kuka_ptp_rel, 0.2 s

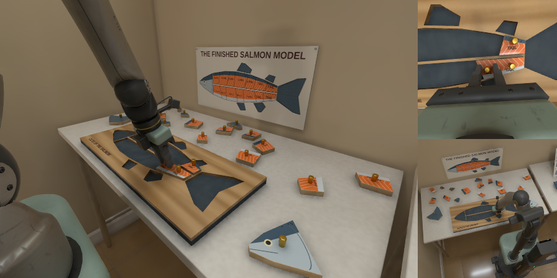R joints -42 19 -14 140 -23 8 51, 387 157 868, 28 0 -96, 0 -100 0, 24. Torso joints 503. Base. Camera 108 -300 1172, 64 64 -42, 70 -71 -2

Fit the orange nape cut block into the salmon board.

PTP_REL {A1 0.56, A2 -1.25, A3 0.65, A4 -0.07, A5 0.25, A6 1.30, A7 -0.47}
